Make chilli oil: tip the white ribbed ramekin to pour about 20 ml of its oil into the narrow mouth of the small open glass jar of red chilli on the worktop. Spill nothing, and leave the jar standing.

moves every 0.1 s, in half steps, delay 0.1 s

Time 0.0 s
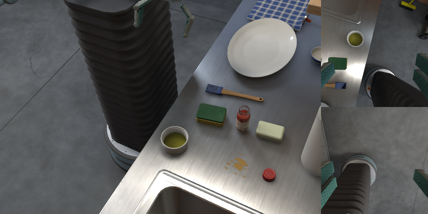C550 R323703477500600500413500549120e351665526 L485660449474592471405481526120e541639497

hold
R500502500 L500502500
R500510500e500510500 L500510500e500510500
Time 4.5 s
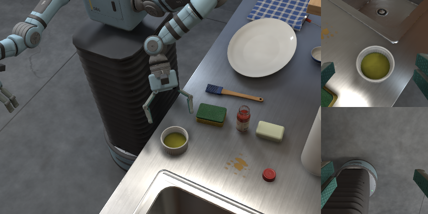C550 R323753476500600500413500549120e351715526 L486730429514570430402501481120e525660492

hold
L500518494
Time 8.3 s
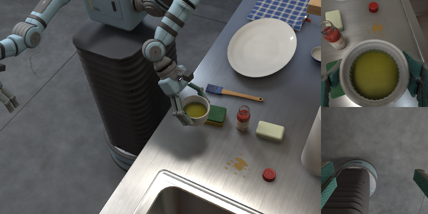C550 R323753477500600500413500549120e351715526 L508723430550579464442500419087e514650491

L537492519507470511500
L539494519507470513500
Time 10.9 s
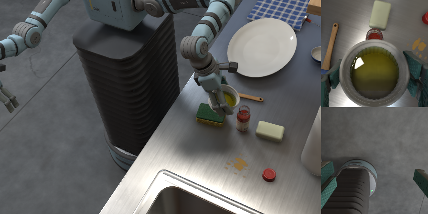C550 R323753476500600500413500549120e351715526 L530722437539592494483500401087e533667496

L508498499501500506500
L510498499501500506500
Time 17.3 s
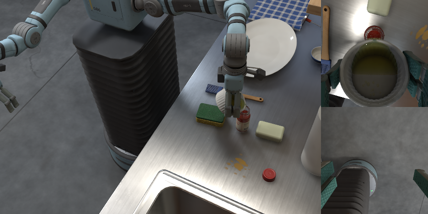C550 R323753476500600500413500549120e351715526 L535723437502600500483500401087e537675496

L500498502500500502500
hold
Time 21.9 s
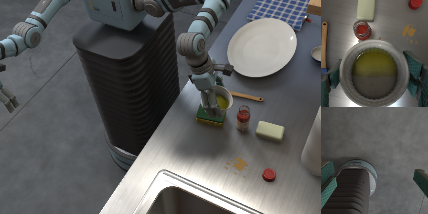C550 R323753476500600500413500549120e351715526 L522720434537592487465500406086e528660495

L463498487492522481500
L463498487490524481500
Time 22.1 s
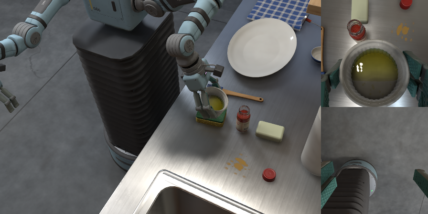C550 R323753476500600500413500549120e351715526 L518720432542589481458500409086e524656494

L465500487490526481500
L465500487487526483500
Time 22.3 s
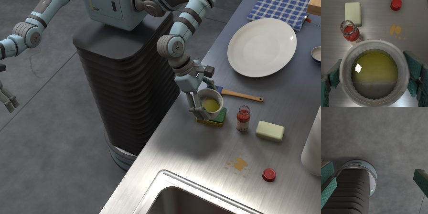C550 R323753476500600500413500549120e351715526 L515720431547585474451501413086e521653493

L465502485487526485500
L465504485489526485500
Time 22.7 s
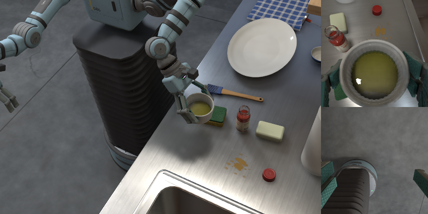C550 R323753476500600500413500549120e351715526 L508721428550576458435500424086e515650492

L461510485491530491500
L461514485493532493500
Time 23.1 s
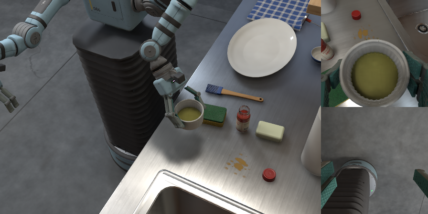C550 R323753477500600500413500549120e351715526 L499724424543571444420501440086e511649490

L461530485500534502500
L463538487500534502500
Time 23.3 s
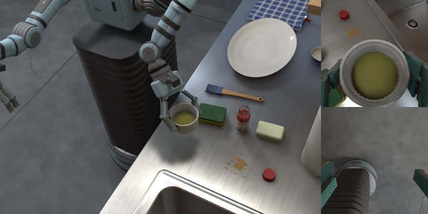C550 R323753477500600500413500549120e351715526 L495728423536571439414501449086e512650489

L467542487500534502500
L473550490500534502500
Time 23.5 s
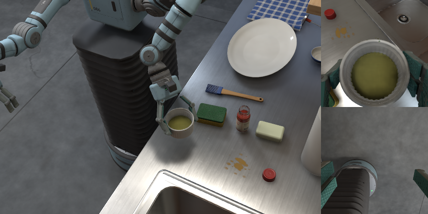C550 R323753476500600500413500549120e351715526 L492732421529571436409500460086e513653487

L477556492500532502500
L484558495498528500500
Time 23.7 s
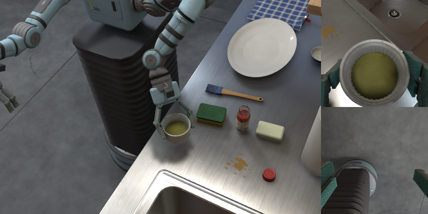C550 R323753476500600500413500549120e351715526 L490738421521571433405500470086e515658485

L488556497498524500500
L492548499500516502500
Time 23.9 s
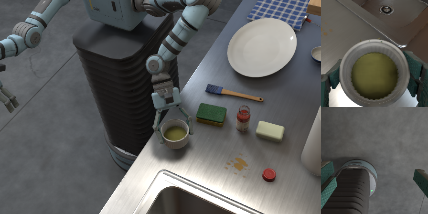C550 R323753476500600500413500549120e351715526 L488744420515571431402500479086e517663483

L496540502
L498528500
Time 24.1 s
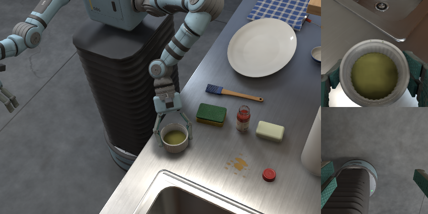C550 R323753476500600500413500549120e351715526 L488749420512571431402499482086e517665482

L498518500
hold
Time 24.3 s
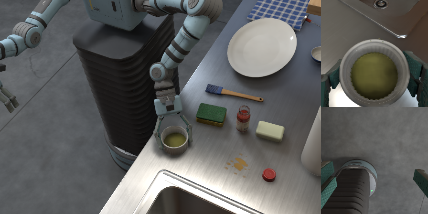C550 R323753476500600500413500549120e351715526 L488751420513571431402499482087e516666480

hold
hold
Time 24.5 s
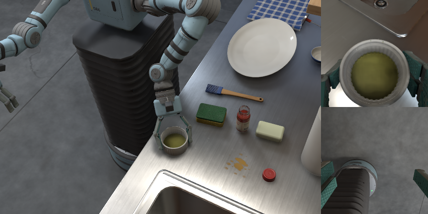C550 R323753477500600500413500549120e351715526 L488751420513571431402500482086e515665480

hold
L502502500500500500533
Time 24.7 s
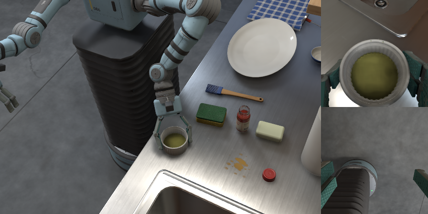C550 R323753477500600500413500549120e351715526 L488751420513571431402500482086e516665480

hold
hold
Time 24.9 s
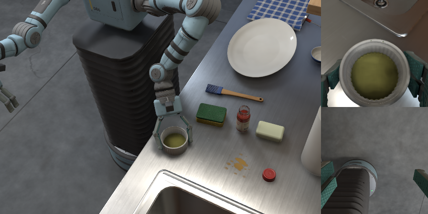C550 R323753477500600500413500549120e351715526 L488751420513571431402500482103e516666480

hold
hold
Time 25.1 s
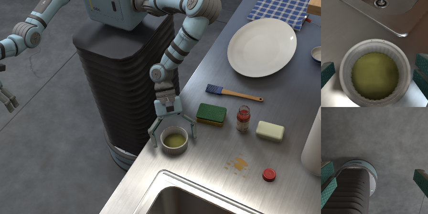C550 R323753477500600500413500549120e351715526 L488751420513571431402500482120e516666480

hold
L498490506
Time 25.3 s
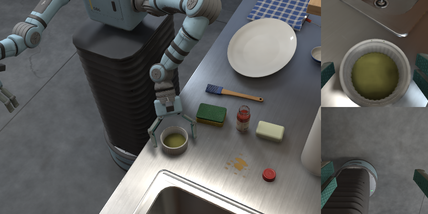C550 R323753477500600500413500549120e351715526 L488751420513571431402500482120e516666480

L497472514
L496452526
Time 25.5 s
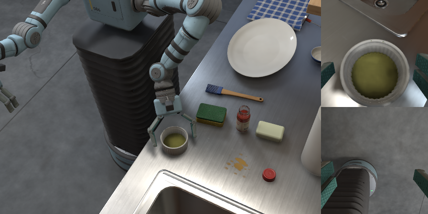C550 R323753476500600500413500549120e351715526 L487749421513571431402500482120e517665482

L495432540
L492422548
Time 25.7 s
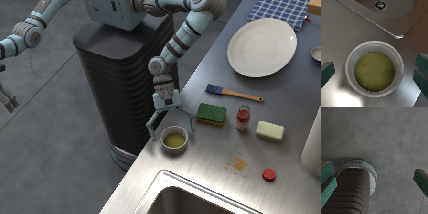C550 R323753476500600500413500549120e351715526 L487742425512571431402500482120e523665486

L492420549
L493432542500498498500
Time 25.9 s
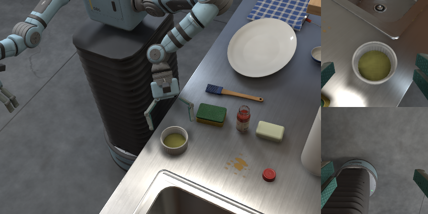C550 R323753477500600500413500549120e351715526 L486734430512571431402499482120e527664491

L495446534
L496466520
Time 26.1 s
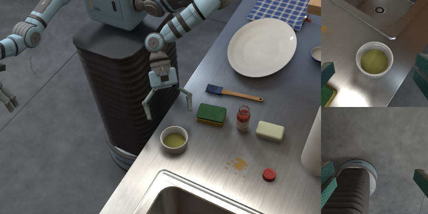C550 R323753477500600500413500549120e351715526 L485728434513571431402500482120e528661494

L499486508
hold
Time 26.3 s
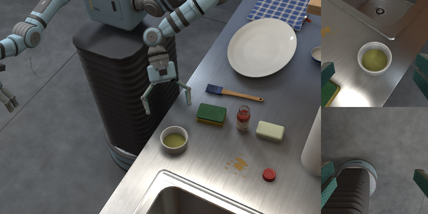C550 R323753477500600500413500549120e351715526 L485726435513571431402500482120e528659495

hold
hold
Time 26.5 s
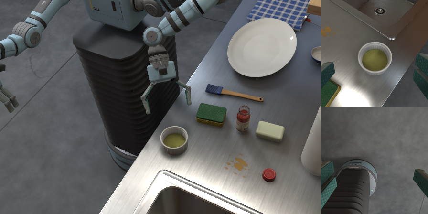C550 R323753477500600500413500549120e351715526 L485726435513571431402500481120e528659495

hold
hold
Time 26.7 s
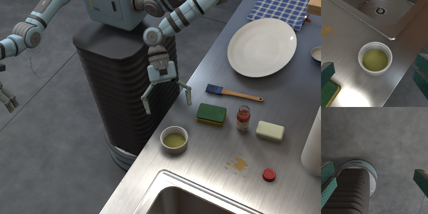C550 R323753477500600500413500549120e351715526 L485726435513571431402500481120e528659495

hold
hold
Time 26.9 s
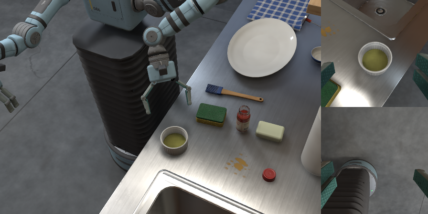C550 R323753477500600500413500549120e351715526 L485726435513571431402500481120e528659495

hold
hold
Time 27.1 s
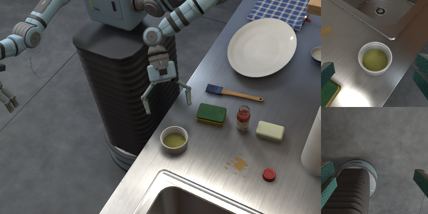C550 R323753477500600500413500549120e351715526 L485726435513571431402500481120e528659495

hold
hold
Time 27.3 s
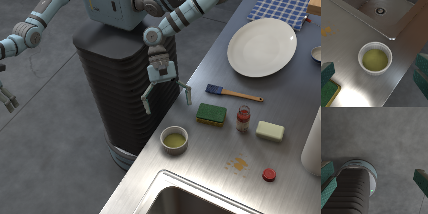C550 R323753477500600500413500549120e351715526 L485726435513571431402500481120e528659495

hold
hold
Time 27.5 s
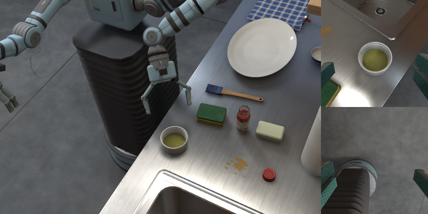C550 R323753477500600500413500549120e351715526 L485726435513571431402500481120e528659495

hold
hold
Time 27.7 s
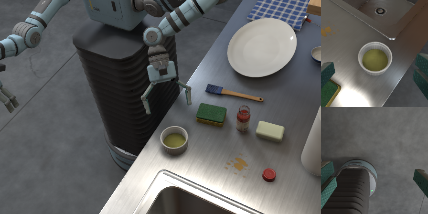C550 R323753477500600500413500549120e351715526 L485726435513571431402500481120e528659495

hold
hold
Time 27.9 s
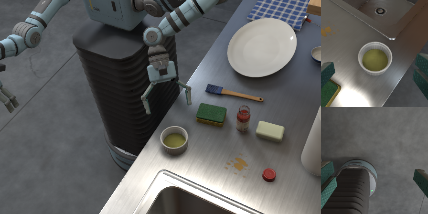C550 R323753477500600500413500549120e351715526 L485726435513571431402500481120e528659495

done
